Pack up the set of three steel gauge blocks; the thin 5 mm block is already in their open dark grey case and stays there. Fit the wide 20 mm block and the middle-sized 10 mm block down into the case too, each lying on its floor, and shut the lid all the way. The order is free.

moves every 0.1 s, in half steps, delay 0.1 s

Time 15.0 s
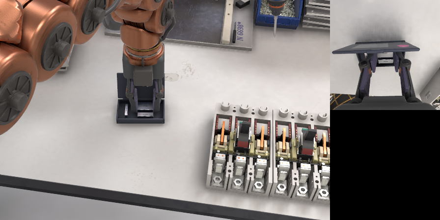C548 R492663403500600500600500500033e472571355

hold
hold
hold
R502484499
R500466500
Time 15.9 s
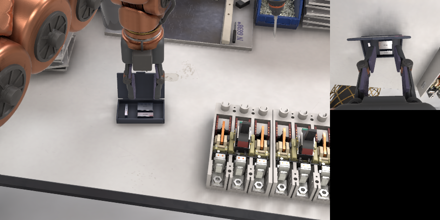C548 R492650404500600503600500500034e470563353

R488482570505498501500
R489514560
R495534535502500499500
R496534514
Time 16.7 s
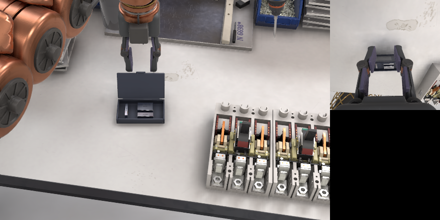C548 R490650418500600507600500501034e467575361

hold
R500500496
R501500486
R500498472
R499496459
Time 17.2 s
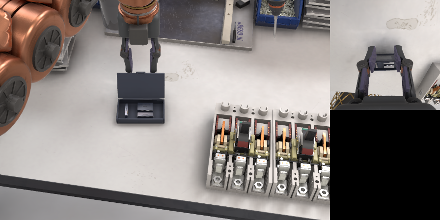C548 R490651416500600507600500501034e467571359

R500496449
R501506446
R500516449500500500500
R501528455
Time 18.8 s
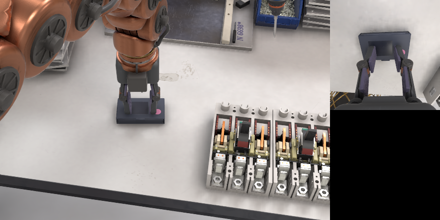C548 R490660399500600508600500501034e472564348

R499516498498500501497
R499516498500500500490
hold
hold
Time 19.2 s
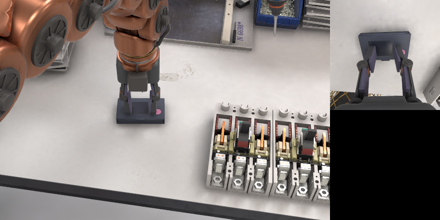C548 R490660399500600507600500501033e472564348

R502506499500500500508
R502490499
R501458497
R501428497500500500532
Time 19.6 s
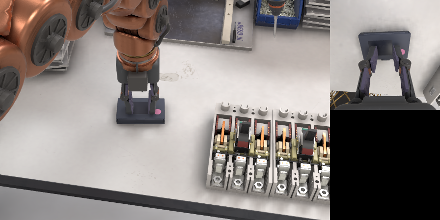C548 R490659399500600507600500501036e472562347

R501412497
R501416497
R498434497
R499460498
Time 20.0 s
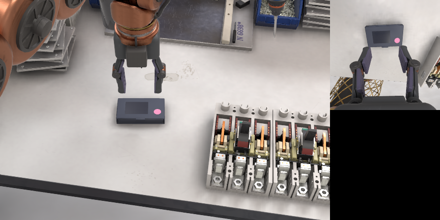C548 R490644398500600508600500501056e471554343

R500482500
hold
hold
hold
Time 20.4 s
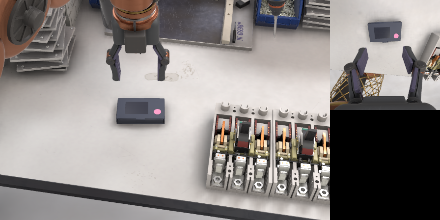C548 R490638398500600508600500501065e471551342

hold
hold
hold
hold
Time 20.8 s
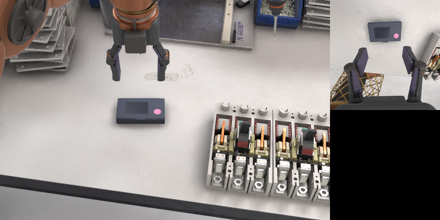C548 R490638398500600507600500501065e471551342

hold
hold
hold
hold
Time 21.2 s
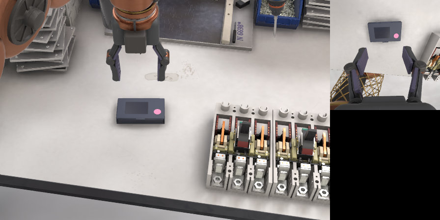C548 R490638398500600507600500501065e471551342

done
